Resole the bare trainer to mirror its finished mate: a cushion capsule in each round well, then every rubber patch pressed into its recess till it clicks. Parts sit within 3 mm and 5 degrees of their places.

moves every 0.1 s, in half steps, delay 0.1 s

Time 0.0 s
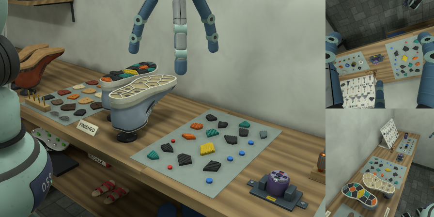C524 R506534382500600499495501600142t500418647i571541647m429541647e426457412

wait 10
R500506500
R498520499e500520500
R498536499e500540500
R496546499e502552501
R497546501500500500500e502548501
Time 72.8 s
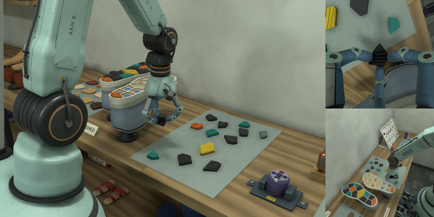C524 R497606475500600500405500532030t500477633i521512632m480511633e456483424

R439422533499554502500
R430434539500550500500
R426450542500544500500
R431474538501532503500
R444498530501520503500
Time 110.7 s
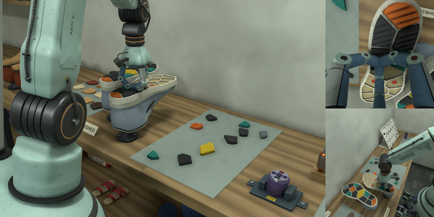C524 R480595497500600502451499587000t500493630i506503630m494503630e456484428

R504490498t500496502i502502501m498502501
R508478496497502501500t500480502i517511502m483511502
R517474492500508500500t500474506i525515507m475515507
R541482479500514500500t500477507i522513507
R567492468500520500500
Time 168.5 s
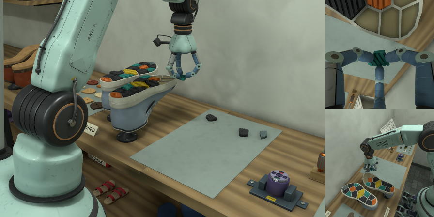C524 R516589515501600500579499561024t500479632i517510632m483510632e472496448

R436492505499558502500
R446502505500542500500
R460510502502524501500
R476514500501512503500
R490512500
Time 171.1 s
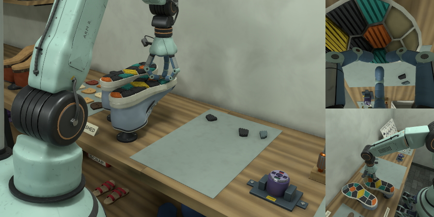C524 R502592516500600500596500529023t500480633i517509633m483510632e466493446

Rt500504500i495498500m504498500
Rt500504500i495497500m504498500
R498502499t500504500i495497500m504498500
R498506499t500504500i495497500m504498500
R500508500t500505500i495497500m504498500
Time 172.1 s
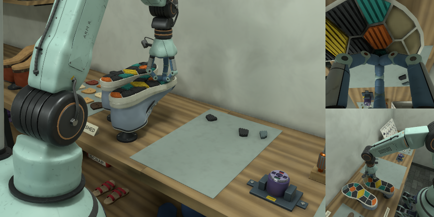C524 R502594516500600500596500529000t500492633i506504633m492504633e466493446

R500540500t500506496i492495494m508496494
Ri490494495m509495495
R498534499i491495496
hold
hold
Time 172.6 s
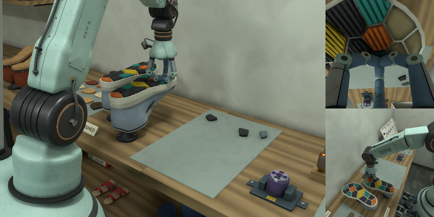C524 R502595516500600501596500529000t500493630i506503630m493503629e467493446

R500510500t500504499i493496497m506497498
R500488500t500499501i499499500m501500500
R504478501498502499500t500483502i515509502m486509502
R515474503501506498500t500478501i520511501m481511501
R540480508500510500500m483510502
R565486515500516500500i510506501
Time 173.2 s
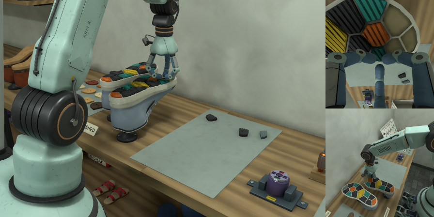C524 R503591516500600500596500527022t500479632i516509632m484509632e466493446

R584498518500518500500
R593512519500518500500
R595526521500518500500
R589538522501520498500
R583554520501520498500
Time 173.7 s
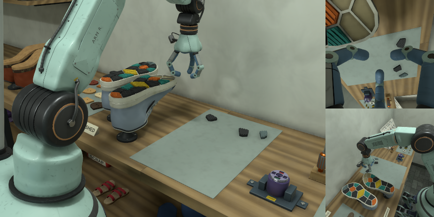C524 R528593522499600500600501509043t500470632i525515633m474515633e480505456

R574566516501518498500
R561578513499518497500
R548588511499520497500
R535594509501518498500
R523592506501514498500
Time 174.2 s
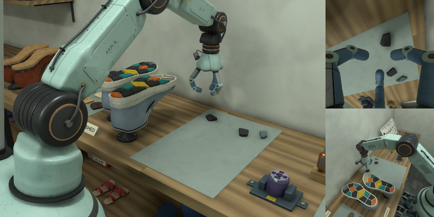C524 R545613525500600500600500491043t500470632i526515633m474515633e492521465

R513580502501510498500
R507566500501506498500
R503546499
R500528500500502500500
R500512500
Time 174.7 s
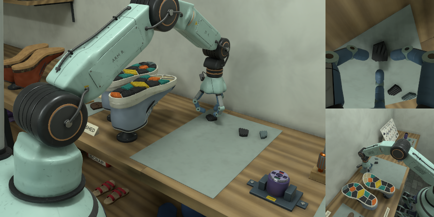C524 R548630526500600500599500484043t500470632i526515633m474515633e495529468

hold
hold
hold
R500508500
R500516500
R500516500
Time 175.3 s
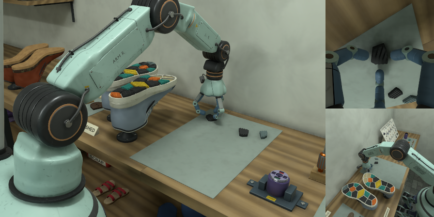C524 R548633526500600500599500484043t500470632i526515633m474515633e496530468

R500510500t500506500i495497500m504497500
hold
Rt500505500m505497500
Rt500503500i495497500m505498500
Rt500503500i495497500m505498500
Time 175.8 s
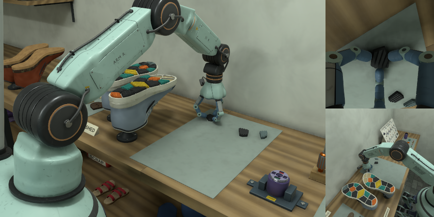C524 R548635526500600500599500484032t500476633i521512633m479512633e496531469

Rt500499500i498499499m502499499
Rt500501498i496497497m505497497
Rt500503497i493496495m507496495
R500498500500498500500i495497496m505497496
R500488500500492500500m505498497
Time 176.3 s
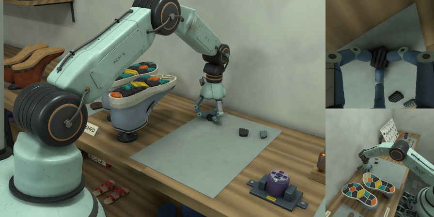C524 R548635526500600500599500484030t500475632i520511633m480511632e496531469

R498472499500484500500m504498498
R494446501500470500500m503499499
R492422502500458500500i496496497
R484408502500454500500
R473398504500452500500i495494496m504498498
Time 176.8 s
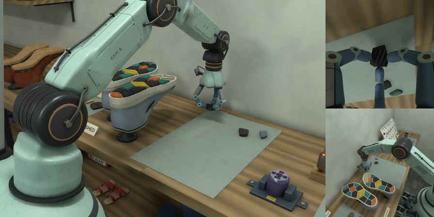C524 R546619526500600500599500514030t500476632i519512632m481510632e492522465

R458396505500448500500t500505497i494494496m504497498
R445404506499450502500i494493496m505497498
R432414507499450502500
R417426509499450502500
R407444509500452500500t500506497
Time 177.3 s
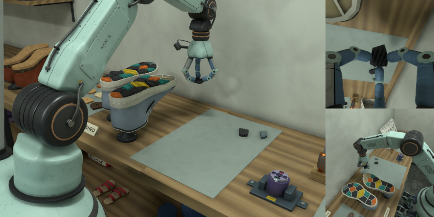C524 R532596528501600500584499554029t500475632i519511632m481510632e483510461

R398458511500450500500
R396474512499456502500
R397488513499462502500
R413502511499472502500t500505497i495494496m503497498
R431510509501482503500i496494497m502498499
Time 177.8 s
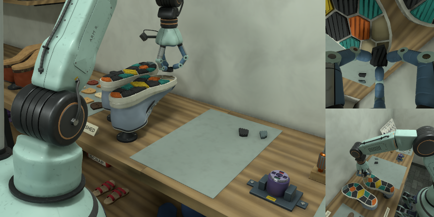C524 R505587531501600500555499583029t500475632i519511632m482510632e470500455

R456516504i497495497m501499499
R480518501
Ri497494497
R500504500
R500500500500500500500
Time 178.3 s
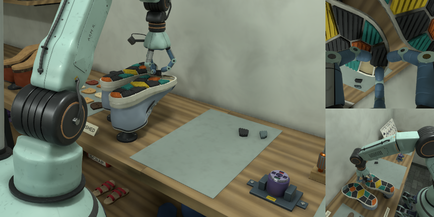C524 R496591532500600500551500586030t500475632i520511632m481510632e467498455

R500500500
hold
R502506501500496500500
R504512501500492500500m500498500
R504512501500494500500
R502510501
R500508500
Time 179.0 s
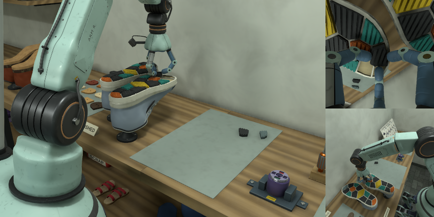C524 R497593532500600500548500588030t500475632i520511632m481509632e467499456

R500506500t500504498i497496498m501500500
Rt500501499i499498499m501500500
Rt500499500i501501500m499501500
Rt500497500i502501500m497501500
hold
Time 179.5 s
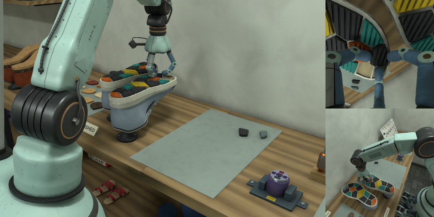C524 R497594532500600500547500588030t500475632i520511633m481509632e467499456

Rt500499500i502501500m497502500
Rm498503500
R500494500
R500490500t500506500i496498500m505499500
R498490499m504499500
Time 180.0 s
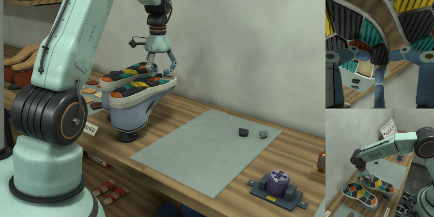C524 R497593532500600500547500588036t500473632i523513633m477512632e467499456

R497494501i496498500m504498500
R497496501t500503500i496498500m504498500
Ri496498500m504498500
R498498499t500503500i496498500m504498500
Rt500503500i496497500m504498500
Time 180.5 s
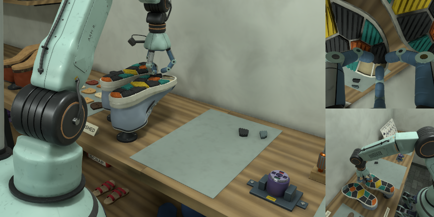C524 R497592532500600500547500588022t500480632i516510633m484509632e467499456

Rt500504500i496497500m504498500
Rt500504500i496497500m504498500
R498502499t500504500i495498500m504497500
R497504501t500504500i495498500m504497500
R497506501t500504500i495498500m504497500
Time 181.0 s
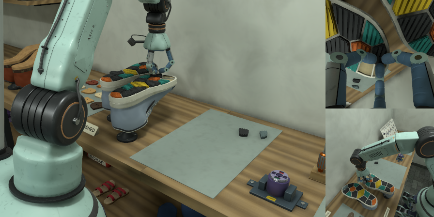C524 R496592532500600500547500588010t500486632i510506633m489506633e467498456

R500506500t500504500i495497500m504498500
R500510500t500504500i495497500m504498500
R500512500t500504500m504498500
R500516500t500505500
R500524500t500505500
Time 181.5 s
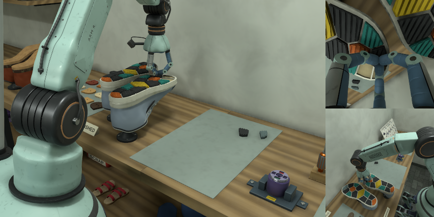C524 R496594532500600501547499588000t500491633i506503633m493503633e467499456

R498534499t500502499i496498498m504499498
R500540500t500504497i493496495m507497495
R500540500t500506496i490494494m510495494
Ri490494494
hold
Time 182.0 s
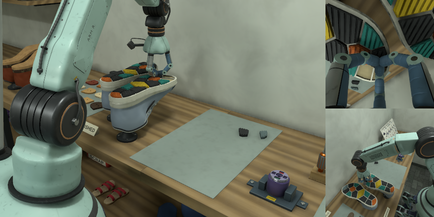C524 R496595532500600502547498588000t500492630i505503630m494503630e467499456

Ri491495496
R501530498t500505499
R501510498t500501500i496497498m504499498
R501490498497498501500t500496502i502501501m498502501
R504476498498494499500t500481502i518510502m483511502
R511468495500488500500t500479503i520512501m481512502
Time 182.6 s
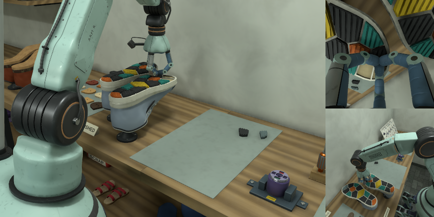C524 R496593532500600500546500589002t500490632i507504632m492504631e467499456

R534472485500476500500
R561478474500468500500i508505500
R580490464500464500500t500498500
R591506458500460500500t500499499
R597520457500460500500
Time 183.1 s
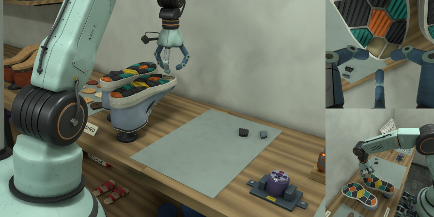C524 R511588525500600500521500598043t500470634i526515633m474515633e470498453

R595528460500462500500t500500499
R592534461500462500500
R590540460499460497500
R590544460499460497500
R589546461501460498500
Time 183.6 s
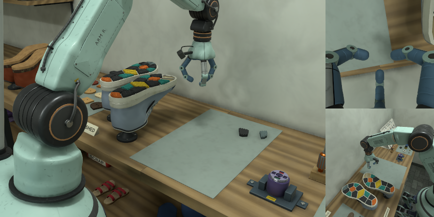C524 R536597514500600500484500599043t500470633i526515633m474515633e481503452

R586552462501460498500
R583554462501462498500
R581558466498462499500
R578564466498462499500
R572570469501464498500
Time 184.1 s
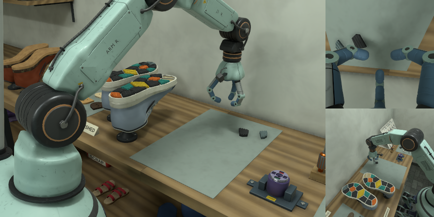C524 R559611503499600500450500586043t500470633i526515633m474515633e495514454

R562574472501468498500
R545570480501478498500
R528560487501488498500
R513542495501494498500
R504526498
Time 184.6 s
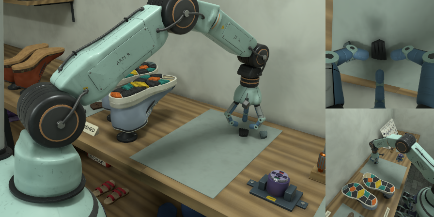C524 R572630497499600500432499574043t500470633i526515633m474515633e506528454

R500514500
hold
hold
hold
R500508500
R500516500
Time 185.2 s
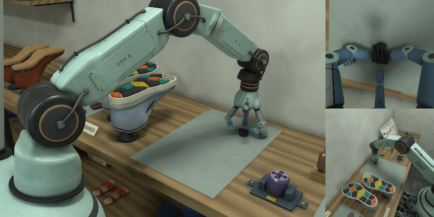C524 R572633497500600501432500573043t500470633i526515633m474515633e508530455

R500514500
R498508499t500506500i496497500m505497500
R498504499
R500502500t500505500i496498500
Rt500503500i496498500m505497500
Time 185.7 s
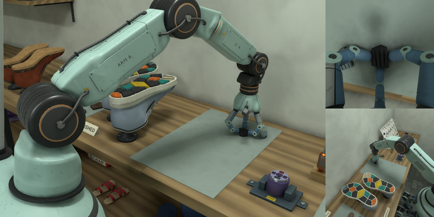C524 R572635497500600501432500573035t500475633i523513633m478513633e508530455

Rt500503500i496498500m505497500
Rt500499499i499500499m501499499
Rt500501498i496498497m504498497
Rt500503497i493496495m507496495
R500498500t500505497i492495495m508496495
R500488500500508500500i492495496m507496496
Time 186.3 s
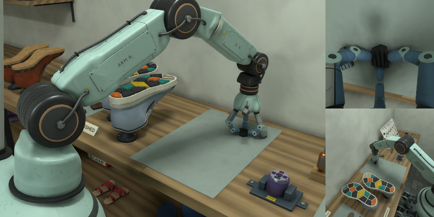C524 R572635497500600500432500573031t500475632i521512632m481511632e508531455

R497474501500518500500t500504498i494496497m505497497
R487452505498534499500
R473430511498548499500i494496496
R457422517499554502500t500505497i493495496
R441420523501558503500m506496497
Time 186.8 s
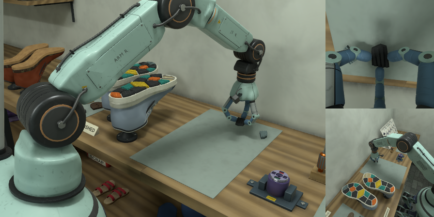C524 R567621500500600500461500592030t500475632i521512632m481511632e502521454

R430424528500558500500
R422428529500558500500
R418434532499558502500
R418440532499556502500
R417446533499556502500
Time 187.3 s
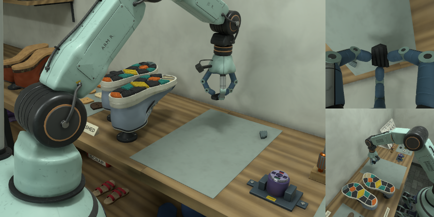C524 R548603507501600500509500600030t500475632i521512632m482511632e490509452

R410450536499558502500
R410456536499558502500
R410460536500556500500
R408466537502552501500
R406474535501546503500t500506497i493494496m505496497
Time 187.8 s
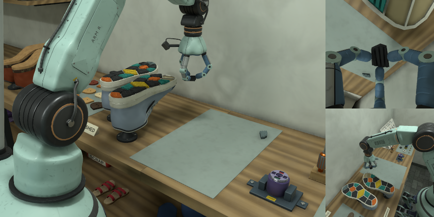C524 R521590518501600500562499579030t500475632i521512632m482511632e474498450

R419488530499534502500
R437502525499520502500
R463512516502510501500
R483516508
R493510503
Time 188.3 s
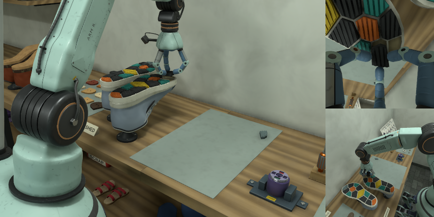C524 R507590523501600500575500566030t500475632i521511632m482510632e469497451

R499504502
hold
hold
R502504497500504500500
R504510498500508500500
R503512499i493493495m504496497
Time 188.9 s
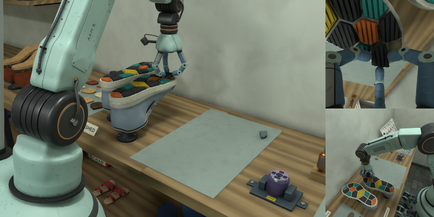C524 R507591523500600500576500565031t500475633i521512632m482510632e469497451

R503512499
R500508500t500505497i494494496m502497499
R500506500t500503498i496496498m501500500
Rt500501499i499499499m500501500
Rt500499500i501501500m499502500
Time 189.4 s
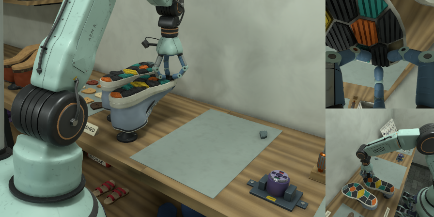C524 R507594523500600500577500564030t500475632i521511633m481509632e470497452

Rt500497500i503502500m497503500
hold
Ri501501500m498501500
Rt500499500
R500494500
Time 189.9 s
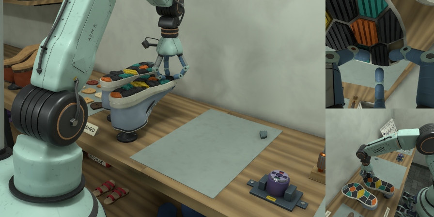C524 R507594523500600500577500564037t500472632i524513633m479512632e470497452

R500488500t500507500i495498500m504498501
R497490501t500506500
R497494501t500505500i495498500m504498500
R499496502t500503500i496497500m505498500
R499496502t500503500i496497500m505498500
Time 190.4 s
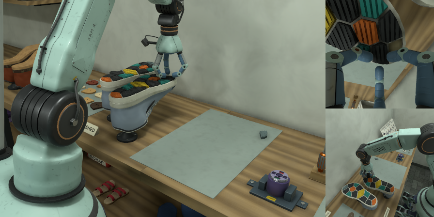C524 R507592523500600500577500564025t500478632i518511633m483509633e469497451

Rt500503500i496497500m505498500
R499498502t500504500i495498500m505497500
R499500502t500504500i495498500m505497500
R497502501t500504500i495498500m505497500
R497504501t500504500i495497500m505497500
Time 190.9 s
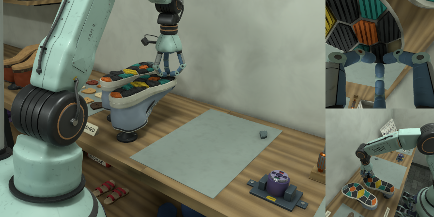C524 R507592524500600500577500564012t500483633i512508633m490506633e469497451

R499504502t500504500i496497500m505497500
R499504502t500505500i495497500m505497500
R497506501t500505500i495497500
R497510501t500505500i495497499m502499499
R500512500t500505500
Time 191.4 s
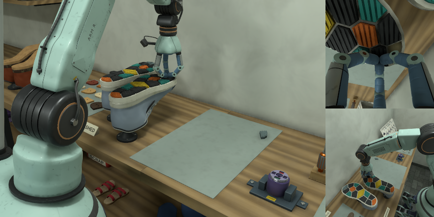C524 R506593524500600500577500564000t500490633i507504634m494503634e469497452

R500518500t500506499
R500526500t500502498i495498497m505498497
R500532500t500503497i494497496m507497496
R500538500t500505496i491495494m510495494
R500538500t500506497i489495494m511495494
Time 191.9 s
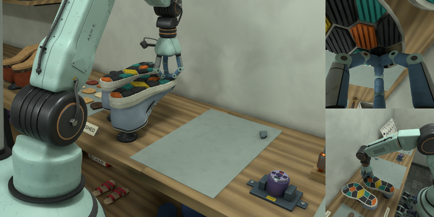C524 R506594524501600502577498564000t500492631i507503631m494502631e469497452

R498536499496500502500
hold
hold
R498512499t500504499i491496496m509497496
R499492497t500499500i497500499m503500499
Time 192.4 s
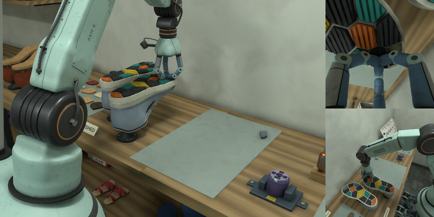C524 R506594524501600501577499564000t500492631i507503631m494502631e469498453

R506482494499502502500t500485501i512508500m488509500
R517476492500504500500t500482502i516510500m484511500
R543482486500508500500
R568492478500510500500t500494500
R588504470500512500500
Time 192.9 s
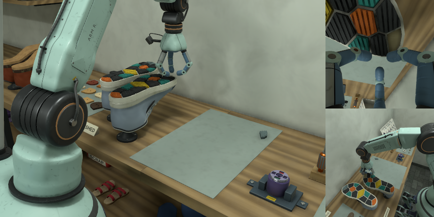C524 R512590522500600500580500560032t500475634i521512632m480512632e470497451

R597514464500512500500
R598522465500512500500
R597528467498514499500
R598532465498514499500
R597536464501512498500
